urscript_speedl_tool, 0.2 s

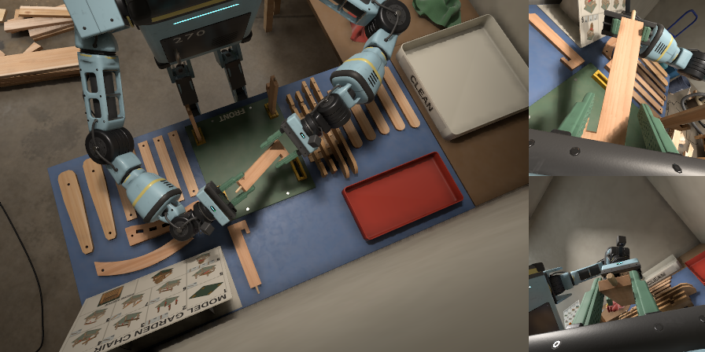R -24 895 244, 79 -35 51, 62 42 -66, 35. L 50 933 338, -77 48 -43, -62 -41 66, 60. Base. Camera 1112, 3 96 28, 100 -3 0

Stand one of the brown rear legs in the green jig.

speedl(in_tool([0.000, 0.000, 0.000, 0.00, 0.00, 0.00]), a=5) # right
rq_move(197) # right
speedl(in_tool([0.007, 0.000, -0.032, 0.00, 0.00, 0.00]), a=5) # left
rq_move(116) # left
set_base([0.000, 0.000, 0.00])
